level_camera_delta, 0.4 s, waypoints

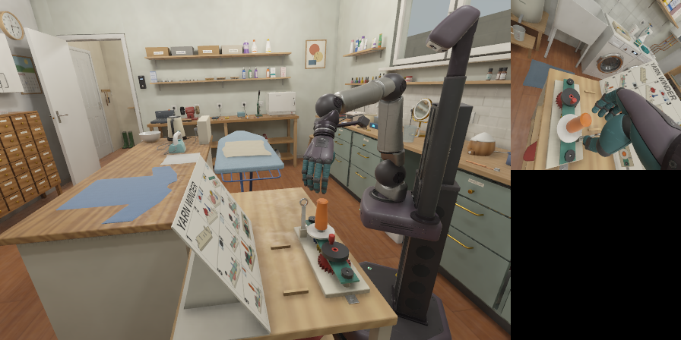R 183 277 635, -1 100 -1, -40 -1 -92, 45, tips 15 17 124, 21 76 126, 4 77 126, -13 76 121, -28 79 110. Base. Camera 469, -1 33 94, 100 4 0

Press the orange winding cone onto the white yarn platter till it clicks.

R509451542501500499499t500500500i500501500r500500500l499500500 B500500500
